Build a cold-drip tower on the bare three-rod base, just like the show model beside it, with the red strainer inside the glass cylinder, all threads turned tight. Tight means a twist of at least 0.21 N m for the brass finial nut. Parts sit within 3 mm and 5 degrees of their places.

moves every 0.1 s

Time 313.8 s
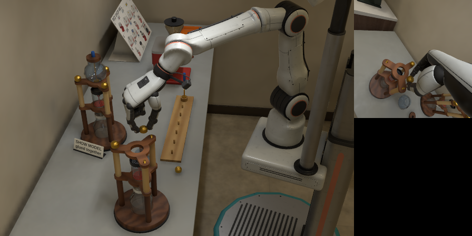C536 R471722542499600504407500462011t522544676i522587678m509564590r486561580l468559573e594652603

R502498446496486500500
R505501448497488499500
R508504453497491499500
R508507459497493500500
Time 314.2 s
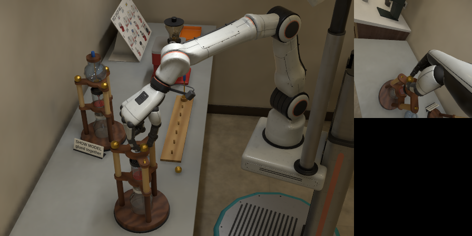C536 R473723520500600502415501448011t523544677i522587678m509564589r486561579l469560572e587654596

R506508475498495501500
R504508489498497500500
R502505497
hold
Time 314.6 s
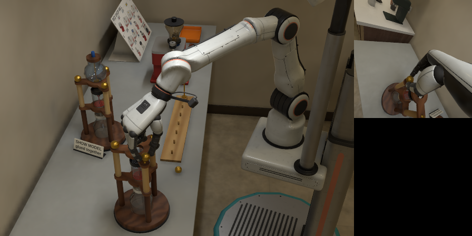C536 R475726515500600500417500444011t523544677i522587678m509564589r486561579l469560572e585654594

hold
hold
hold
R499500502499500501500
R498501504498500501500
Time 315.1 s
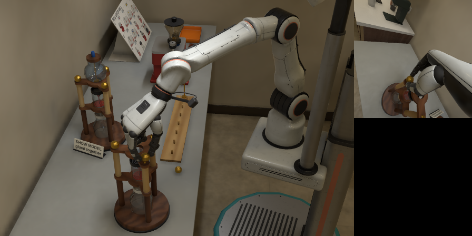C536 R475726515500600500417499444011t523544677i522587678m509564589r486561579l469560572e585654595

R498502504498500501500
R499503503
R500504502
R501505501t500511497i501490497
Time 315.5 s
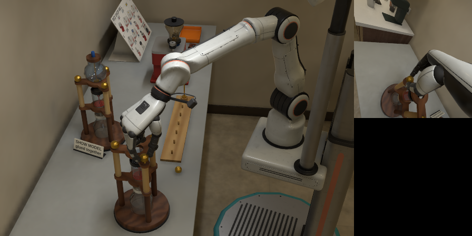C536 R473728516498600498417497444011t523544677i522587678m509564589r486561579l469560572e586654595

R501499501
hold
hold
hold
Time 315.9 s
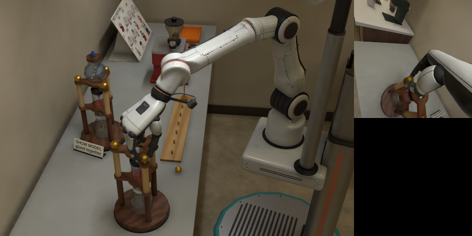C536 R474728516499600498417498444011t522544677i522587678m509564589r486561579l469560572e586654595

hold
hold
R501494501
R500491501
R501493501
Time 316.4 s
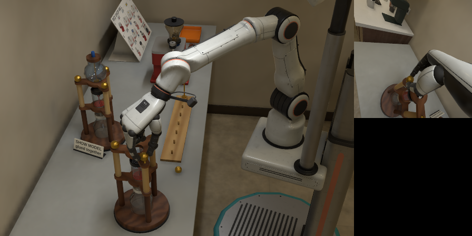C536 R473726516498600498417497444011t522544676i522588678m509564589r486561579l469560572e586654595

R501498500
R501499500
hold
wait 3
R501498502
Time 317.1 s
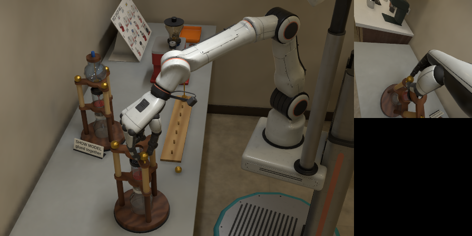C536 R473726516498600498417497444011t522544676i522588678m509564589r486561579l469560572e586654595

Rt499510497
hold
hold
R501501500
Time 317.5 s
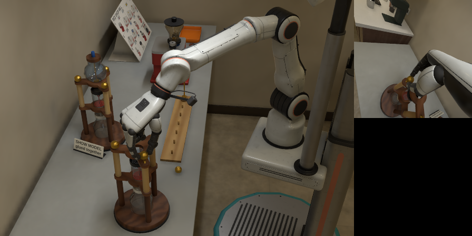C536 R473726516498600498417497444011t521544676i522588678m509564589r486561579l469560572e586654595

R502503500501499499500
R502504500502499499500
R501504501
R501504501
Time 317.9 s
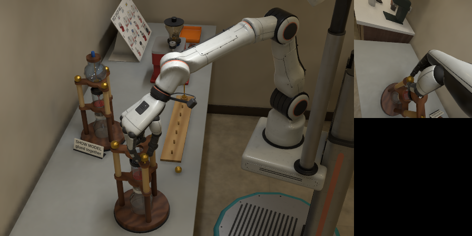C536 R474728516499600500417499444011t521544676i522588678m509564589r486561579l469560572e585654595

R501505501
R501505501
R501503501
hold
R501499501
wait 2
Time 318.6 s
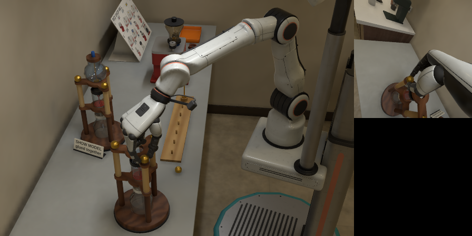C536 R474730516499600499417499444010t521544676i522587678m509564589r486561579l469560572e585654595

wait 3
Rt501505499i501495499m500500502r500499501l500500501
Rt500496500i500504500m500500503r500499503l500499502
Rt498495500i502504500m500499504r500499504l501499503
Rt492498500i508502500m500499504l501499503
Rt485503500i514497500r500500503
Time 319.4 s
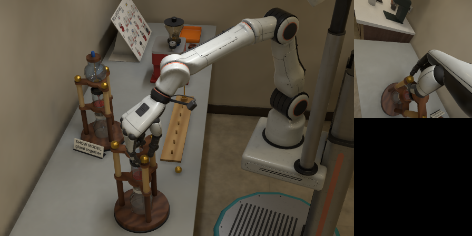C536 R474730516499600500417499444015t515540676i528591678m509563594r486560583l469558576e585654595

Rt483508500i515493500m500500502l501500502
Rt489509500i510491500m500500502r500500502
Rt498510500i502491499
Rt506511499i496490498m500500502r500499501l500500501
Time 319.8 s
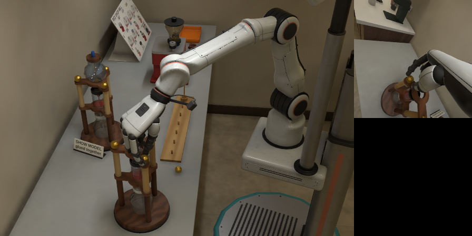C536 R474730516499600499417499444000t503552676i540582678m509563596r486560586l469559577e585654595

Rt509511499i493488497r500499501
Rt509505500i494491498
Rt509504500i495492497r500500501l501500501
Rt510504499i494492496m500500501
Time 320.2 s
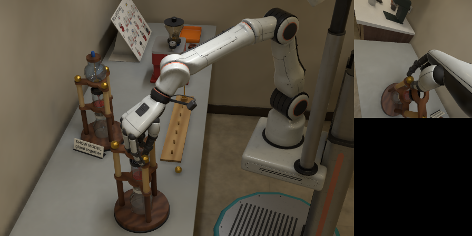C536 R474730516499600499417499444000t507552677i537583679m509563597r486559587l469558578e585654595

Rt511504498i494492496
Rt512505497i493492496
Rt512506497i493491496
Rt511508497i493491496
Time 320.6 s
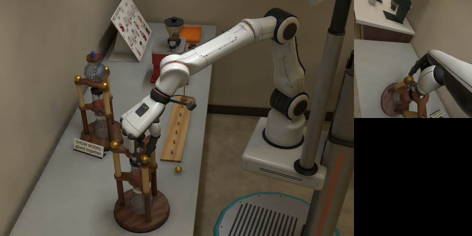C536 R473730516499600499417499444007t515546676i528586678m509563598r486559587l469558579e585655595

Rt510509497i494490496
Rt508510497i496490497r500500501
Rt503498500i498501500
Rt501495500i499504500
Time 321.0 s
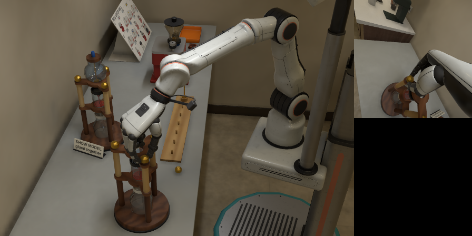C536 R474730516499600499417499444011t520543676i522588678m509563598r486559588l469558579e585654595

Rt500495500i500505500
Rt495498500i505503500
Rt488502500i512499500
Rt483507500i515493500
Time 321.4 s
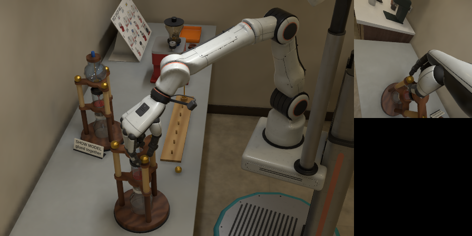C536 R474730516499600500417499444014t511541676i532590678m509563598r486559588l469558579e585654595

Rt486509500i513491500
Rt494509500i505492500
Rt503510499i498491498
Rt509511499i494489497
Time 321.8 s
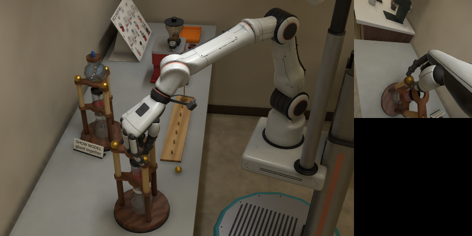C536 R474730516499600500417499444000t503552676i540581678m509563598r486559588l469558579e585654595

Rt510506500i494491498
Ri495492498
Rt509504499i495493497
Rt510505498i495493496
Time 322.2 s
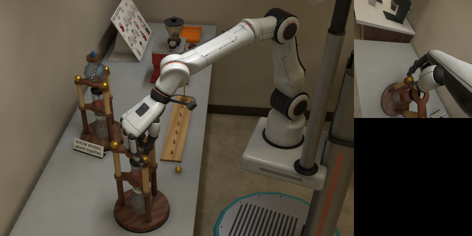C536 R474730516499600499417499444000t507551676i536582679m509563598r486559588l469558579e585654595

Rt511505498i493493496
Rt512506498i493492497
Rt513507498i493492497
Rt512508497i494491496
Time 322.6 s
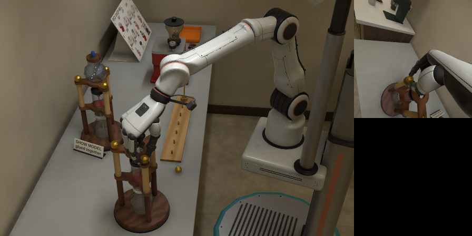C536 R473730516499600500417499444007t515546677i527586679m509563598r486559588l469558579e585654595

Rt510510497i495490497
Rt504499500i496501500
Rt502496500i499503500m500500501
Rt501495500i500505500
